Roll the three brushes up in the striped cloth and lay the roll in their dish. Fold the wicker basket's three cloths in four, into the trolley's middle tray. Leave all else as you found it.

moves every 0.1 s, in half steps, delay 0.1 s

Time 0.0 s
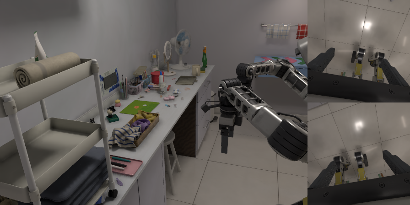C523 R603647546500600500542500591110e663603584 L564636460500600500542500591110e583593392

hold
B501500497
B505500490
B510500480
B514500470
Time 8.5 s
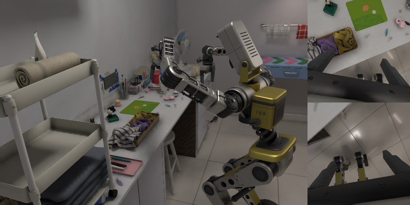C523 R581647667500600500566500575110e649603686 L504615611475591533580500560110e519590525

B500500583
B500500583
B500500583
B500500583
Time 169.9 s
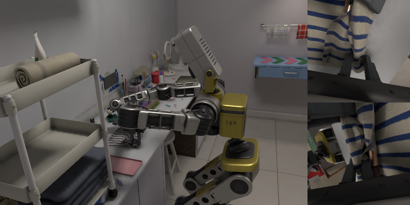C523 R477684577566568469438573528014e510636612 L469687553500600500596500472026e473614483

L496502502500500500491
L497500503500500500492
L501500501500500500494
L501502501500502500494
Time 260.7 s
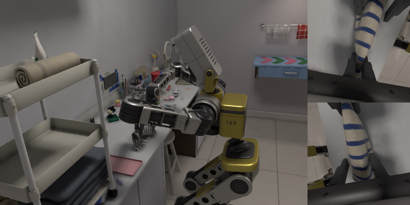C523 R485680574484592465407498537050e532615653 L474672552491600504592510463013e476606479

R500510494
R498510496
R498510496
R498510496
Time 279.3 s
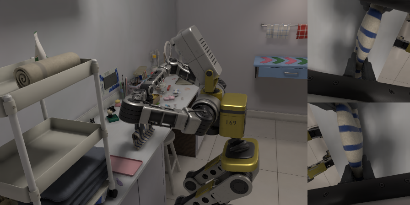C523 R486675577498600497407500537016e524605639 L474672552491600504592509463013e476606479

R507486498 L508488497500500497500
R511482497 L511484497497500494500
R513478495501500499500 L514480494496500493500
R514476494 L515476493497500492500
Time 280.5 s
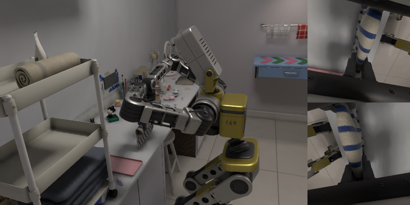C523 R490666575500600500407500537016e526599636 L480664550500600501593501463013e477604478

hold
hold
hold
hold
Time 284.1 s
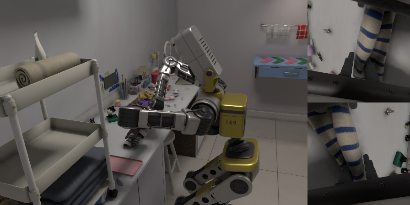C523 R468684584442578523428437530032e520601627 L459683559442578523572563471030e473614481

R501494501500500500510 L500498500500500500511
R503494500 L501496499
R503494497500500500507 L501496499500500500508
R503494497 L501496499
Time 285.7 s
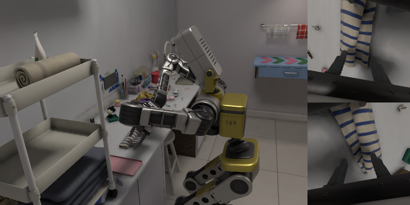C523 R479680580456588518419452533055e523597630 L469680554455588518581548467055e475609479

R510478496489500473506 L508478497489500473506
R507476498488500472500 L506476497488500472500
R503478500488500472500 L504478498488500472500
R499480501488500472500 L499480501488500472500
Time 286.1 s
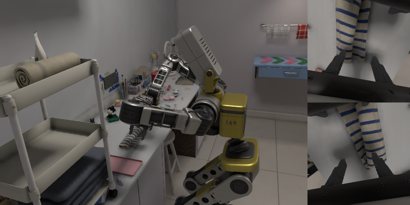C523 R481675579474596510411472536061e525598634 L471675554474596510589528464061e476607478

R494482500488500472505e494514506 L494482503488500472505
R490486504488500472500e492516500 L490484504488500472500
R487488505489500473500 L487488505489500473500
R492492503493500485500 L492494503494500483500
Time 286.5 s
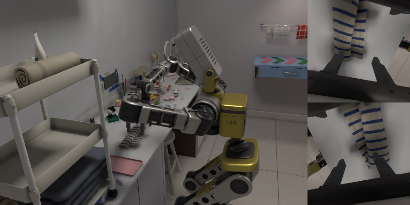C523 R479671580496600502408496538066e524602636 L469671554495600502592505462066e475607481

hold
hold
L500500500
R497502503500500500493 L499500501499500501493
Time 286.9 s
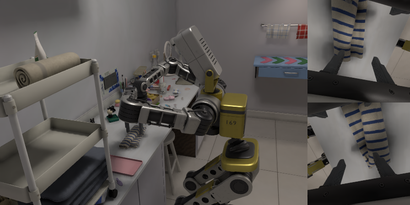C523 R479670580500600499407501538066e523604635 L469671555500600500593500462066e474608483

R492502506 L493502504499498501500
R485504510501498501484 L485506507500498500487
R476508513501496501500 L476510513500496500500e497500514
R468510516501496499487 L471512516501496501486e496502521
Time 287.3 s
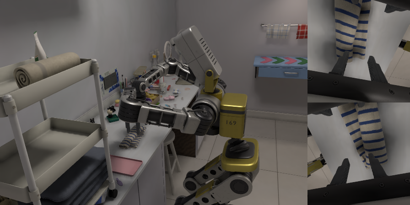C523 R476671581500600500407500537046e523604636 L466671556500600500593500463046e474608484

R465512519501496499500 L468512519501496501500e495506520
R465512519501496501487 L468514519500496500486
R464510521501496501500 L468514519500496500500
R465512519500496500493 L469516518500496500495
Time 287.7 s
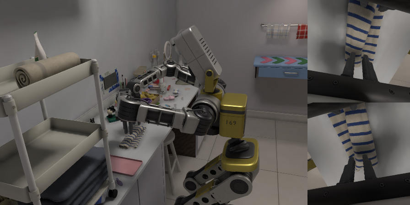C523 R468674585500600501406500534020e521607634 L459674560500600500594500466018e473609489

R469518518 L472522515501496501500
R473524513499498501500 L478526512
R480524509 L485524507
R490520504 L493520504
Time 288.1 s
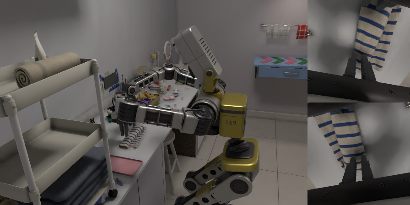C523 R462678589500600500405500532013e519612633 L454679563500600500595500468013e472612493

R497510503501500501500
L500502500
R500500500
hold
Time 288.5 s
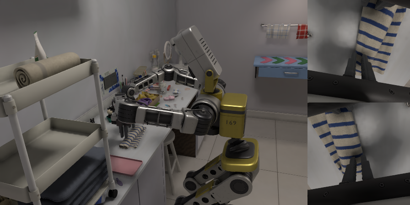C523 R461680589500600500405499532013e518614632 L453681563499600500595501468013e471614494

hold
R501502499 L500500500499498499500
R500504497499500499500 L500502500
R501504499
R501504499
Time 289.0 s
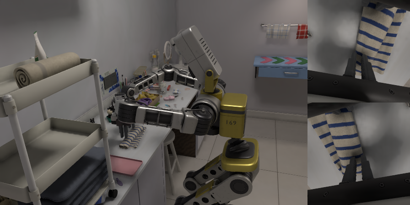C523 R461680589500600500405500532013e518614632 L453681563500600500595500469013e471614495

R500504500
R500504500 L501502499
R501504499
R501504499
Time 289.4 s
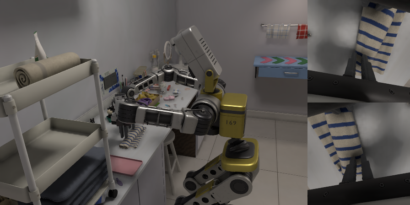C523 R461681589500600500405500532013e518614632 L453682563500600500595500469013e471614494

R500504500 L501502501
R500504500
hold
hold
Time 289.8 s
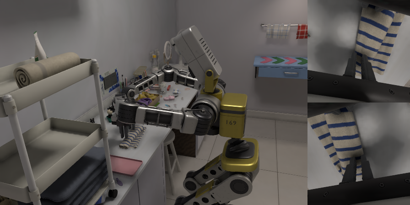C523 R462682589500600500405500532013e518615632 L454682563500600500595500469013e471614495

hold
R501502501 L501502499
R503504500 L503506497500502500500
R503506500 L503510497
R501506501 L501510499
R500504500 L500510500
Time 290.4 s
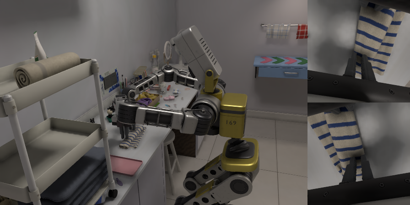C523 R462683589500600500405500532013e518615633 L454683563500600500595500468013e471615494

R500502500
hold
hold
R501502499 L503500500
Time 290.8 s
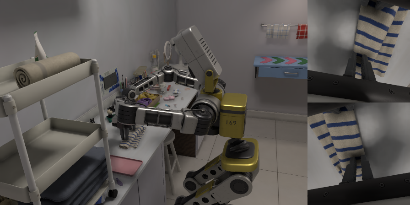C523 R462684589500600500405500532013e518616633 L454684563500600500595500468013e471615494

R504502498 L507500498
R508502497501498501500 L508500497501500499500
R510500496 L510500498
R510500496 L511502497
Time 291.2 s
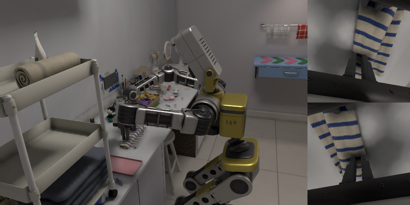C523 R463684588500600500405499531013e518615633 L455684562500600500595500468013e471615493

R511502497 L510500496
R511502497 L510500496
R511502497 L511502497
R510502496 L511500497
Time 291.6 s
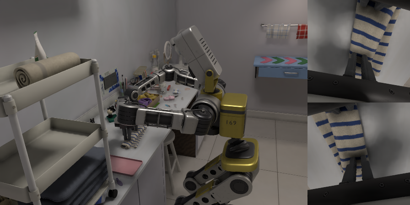C523 R466684588500600500405499531013e519615634 L458685562500600500595500468013e471615492

R510502496 L511500497
R511502497 L510500496
R511502497 L510500496
R511502497 L511500497
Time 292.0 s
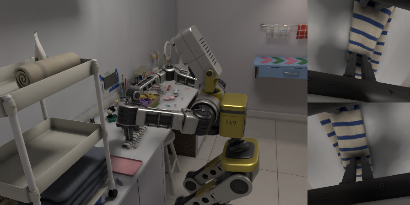C523 R468684587499600500405499531013e519614635 L460685561501600500595500468013e471615491

R513502495 L511500497
R510502496 L510500496
R510502496 L510500496
R511502497 L510500496
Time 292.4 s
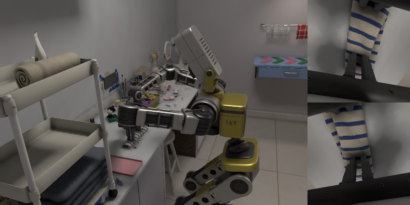C523 R470684586499600500405499531013e520614636 L463685560501600500595500468013e471615490

R511502497 L511500497
R511502497 L510500498
hold
L501500499
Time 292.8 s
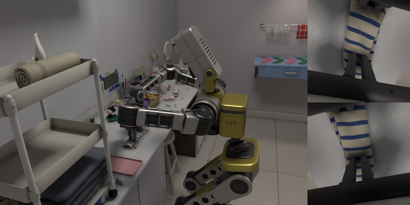C523 R473684585499600501405499531013e520613637 L465685559500600500595500468013e472615489

hold
hold
hold
R504502498499502499500 L504502498
R507502496 L510502498499500501500
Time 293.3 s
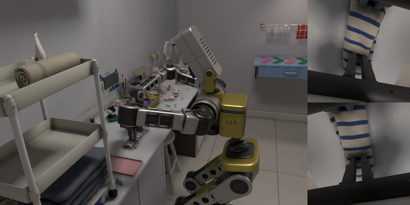C523 R473684585500600500405499531013e520613637 L465685559501600500595500468013e472615489

R510502496e501494499 L511502497e503490500
R510502496e501492499 L511502497
R510502496 L511500497
R508502497 L510500496
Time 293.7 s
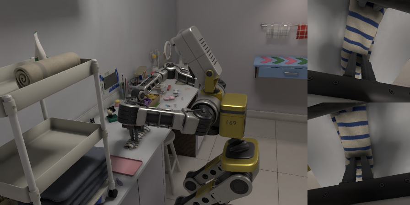C523 R475684584500600500405500532013e521612637 L467685559500600500595500468013e472613489

R508502497 L510502496
R508502497 L511502497
R510502496 L511500497
R510502496 L511500497
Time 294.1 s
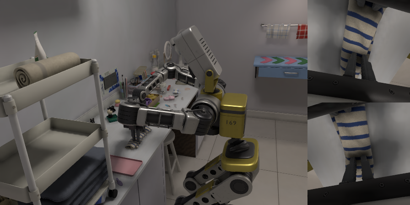C523 R476684584500600500405500532013e521612638 L470685558500600500595500468013e472613488

R510502498 L510502496
R510502498 L510502496
R508502497 L511502497
R508502497 L511502497
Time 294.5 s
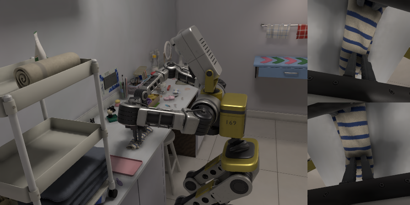C523 R479684583500600500405500532013e522611638 L472685557500600500595500468013e472613487

R508502497 L511502497
R508502497 L513502495
R508502497 L511502497
R507502498 L508502497
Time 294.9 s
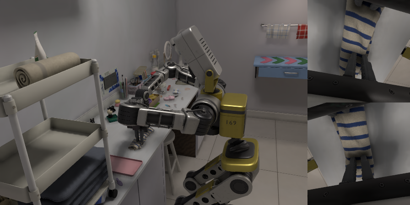C523 R480684582500600500405500532013e522611639 L475685556500600500595500468013e472613486

hold
hold
hold
R500492500500500497500 L500496500
R499478501 L500488500501500499504
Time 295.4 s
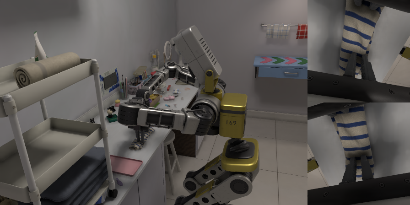C523 R481684582500600500405500532013e522611639 L475685556500600500595500468013e472612486

R499464504 L499480501
R500456511500500500505 L499474501500500500503
R505460527e520476517 L499472501
R509468537500502500509 L499474504500500500510
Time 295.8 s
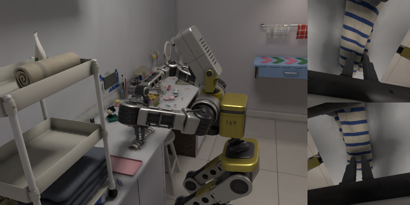C523 R481677583501600500405501532013e524608640 L475681556500600500595500468020e473611485

R512474542 L500478511
R511478544500502500504 L503482517500500500511
R512480545500504500500 L505486521
R514480544500502500504 L505492524500500500511
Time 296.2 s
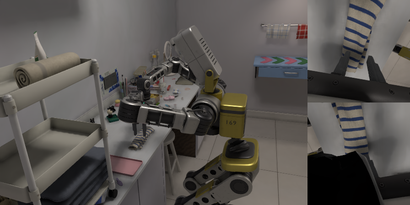C523 R483671592501600500406501533026e530605646 L475676558500600500595500468041e473609487

R512478545500502500500 L505494527
R512478545500502500504e533490526 L505496527500500500511e501490531
R512480545500502500500e533490523 L505498527
R512480545500502500504 L505496527500500500512
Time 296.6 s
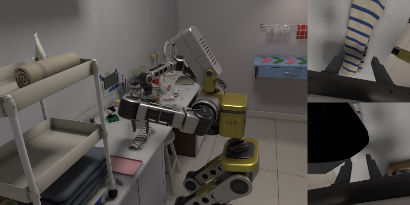C523 R486666602501600499406501535034e537604653 L476674564500600500595500468063e473608493

R512480545501502499500 L505496527
R514478544501502499500 L506496525500500500505
R511482535500502500500 L503498520
R508490524500502500500 L503498514
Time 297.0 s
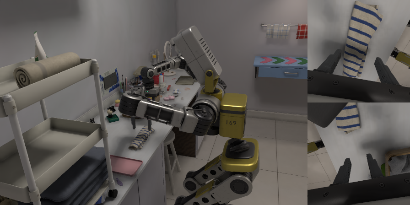C523 R489661612501600500407501536038e544603658 L478673570500600500595500468080e473607499

R502496513 L502500507
R502498504500500500503
R500500500
hold
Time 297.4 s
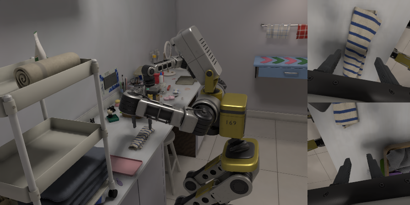C523 R490660616501600500407501537038e547604660 L478673572500600500595500468080e473607500

hold
hold
L500504503
L500510506500502500500
L499518507500504500500
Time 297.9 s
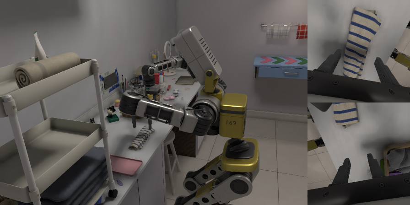C523 R490660616501600500407501537041e547604660 L478674572500600500595500468080e473607501

L497522509500504500500
L499524510500504500500
L500524508500504500500
L500526506
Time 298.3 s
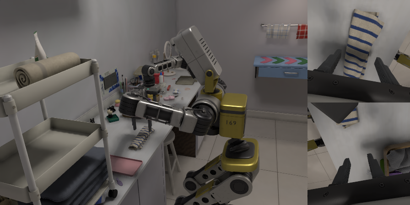C523 R490660616501600500407501537041e547604660 L478678574500600500594500465080e472610503

L500526503501502501500
L500526503e499506504
L500526500
L500520500
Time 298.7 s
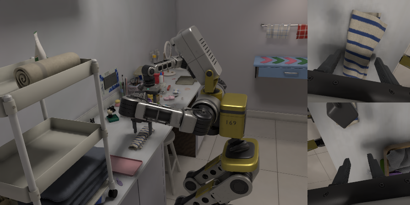C523 R490660616501600500407501537041e547604660 L478684575500600500593500464080e472612504

L500514500
L500506500
L500502500
hold
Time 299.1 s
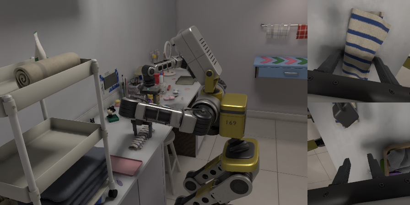C523 R490660616501600500407501537041e547604660 L478687575500600500593500464080e472614505

hold
L499500499499500499495
L499502499
L500502500500500500495
L501500501
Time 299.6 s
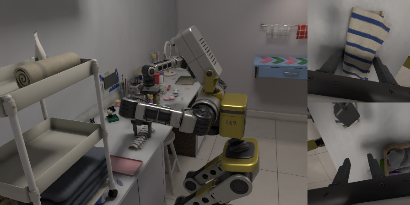C523 R490660616501600500407501537041e547604660 L477687574500600500593500464075e472614505

L500500500500500500495
hold
L500500500500500500495
hold
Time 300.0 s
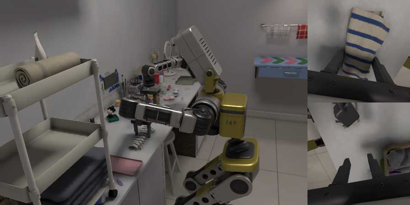C523 R490660616501600500407501537041e547604660 L478687575500600500593500464065e472614505

L500500500500500500495
hold
L500500500500500500495
hold
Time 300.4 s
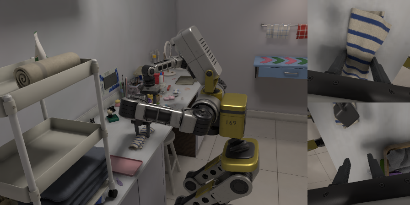C523 R490660616501600500407501537041e547604660 L478687575500600500593500464055e472614505

L500500500500500500495
hold
L500500500500500500495
hold
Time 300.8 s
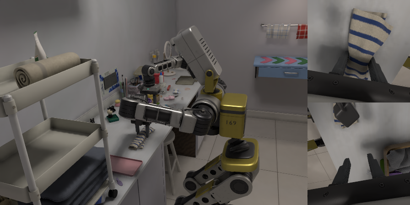C523 R490660616501600500407501537041e547604660 L478687575500600500593500464045e472614505

L500500500500500500495
hold
L500500500500500500495
hold
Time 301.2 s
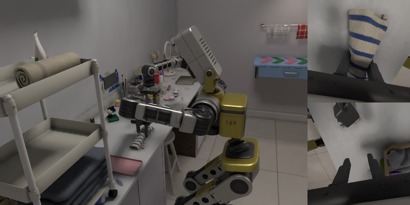C523 R490660616501600500407501537041e547604660 L478687575500600500593500464035e472614505

L500500500500500500495
hold
L500500500500500500495
hold
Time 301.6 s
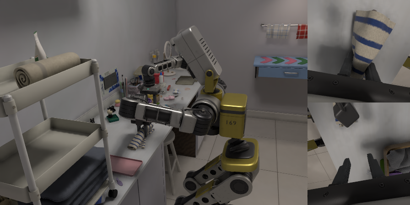C523 R490660616501600500407501537041e547604660 L478687575500600500593500464026e472614505

L500500500500500500495
hold
L500500500500500500495
hold
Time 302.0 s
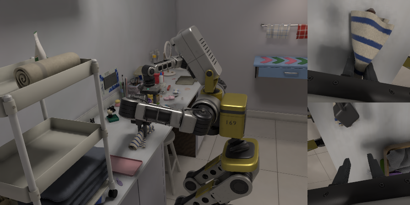C523 R490660616501600500407501537041e547604660 L478687575500600500593500464018e472614505

L500502500500500500495
hold
hold
R500506497497500503497
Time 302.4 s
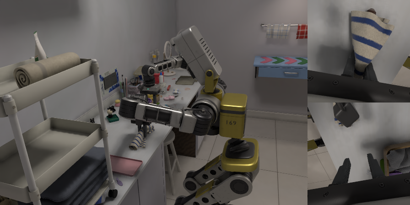C523 R490660616501600500407501537041e547604660 L478687575500600500593500464017e472614505

R500512494493500504491
R498518490486500506500
R498522487480500509494
R500524486479500510500
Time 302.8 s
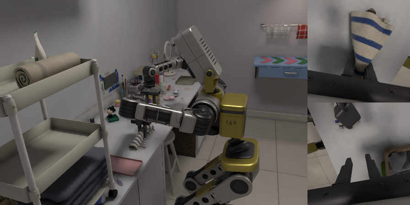C523 R490662614498600494407500537032e548606662 L478687575500600500593500464017e472614505

R498522484480500509495e520516517
R498522484480500509500e519518515
R498524484480500509494 L500502500500502500500
R500524486480500509500
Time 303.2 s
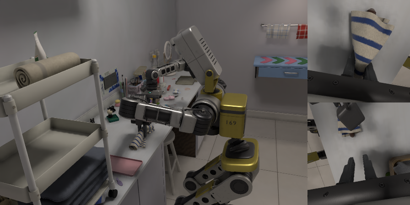C523 R490667611491597479407499537021e552611666 L478687574500600500593500464017e472614505

R500522486482500510495
R500522486480502512500
R500524486479500510500
R500524486480500509500
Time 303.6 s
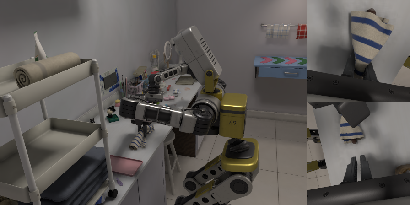C523 R489672608483592465407498538009e557617670 L478687575500600500593500463017e472614505

R498526484480500509491 L500502500500500500510
R495536482483500509500 L500500500500500500504
R494544480486500506500
R494540483 L500500500
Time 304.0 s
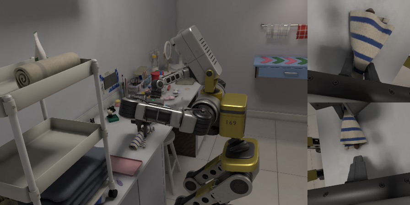C523 R489679604477585452408497538000e560624672 L478687575500600500593500463021e471614505

R494530489
R497516494e490496496
Re500492500
R500500500
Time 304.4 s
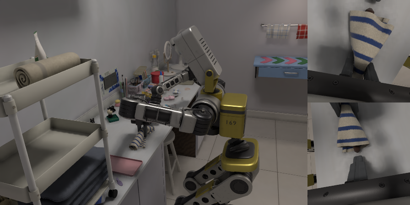C523 R488686601477583449408497538000e558627671 L478687575500600500593500463021e472614505

hold
hold
R500500497
R498500493
